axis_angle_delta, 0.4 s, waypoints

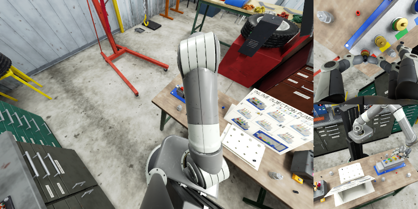R 617 153 160, -4 -2 -100, -93 -38 4, 8, tips 0 -18 158, 30 95 177, 0 13 160, -30 94 176. Base. Camera 2 180 819, 46 17 -87, 35 -94 0

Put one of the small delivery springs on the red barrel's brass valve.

position: 0.0 0.0 0.0; gripper: 1.7; thumb: 0.0 -0.5 -0.1; index: 0.0 0.0 0.0; middle: 0.0 0.6 0.0; ring: 0.0 0.0 0.0
base: 0.0 0.0 0.0
